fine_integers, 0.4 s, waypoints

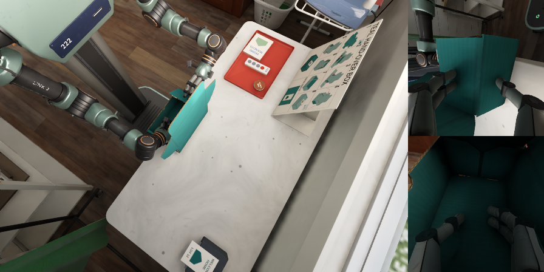R 422 -24 23, -4 71 -70, 98 16 12, 42, tips 0 -30 146, 12 29 147, -12 30 147. L 413 104 88, 3 -89 -46, -1 46 -89, 72, tips 0 45 145, 12 -44 146, -12 -44 147. Base. Camera 709 -184 853, -19 21 -96, 83 56 -4
42164,-2390,2264,-15683,-19450,-7852,4164,0,-2959,14574,1151,2861,14681,-1152,2969,14670,41311,10359,8776,-375,26718,-16237,7173,0,4500,14544,1151,-4370,14639,-1152,-4397,14662,0,0,0

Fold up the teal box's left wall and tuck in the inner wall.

42220,-2834,3264,-15803,-19362,-7764,4542,0,-3032,14535,1152,2871,14675,-1152,3312,14764,41536,9306,6976,-368,29262,-11046,6114,0,3995,14545,1151,-3910,14637,-1152,-3900,14637,-16,-3,1
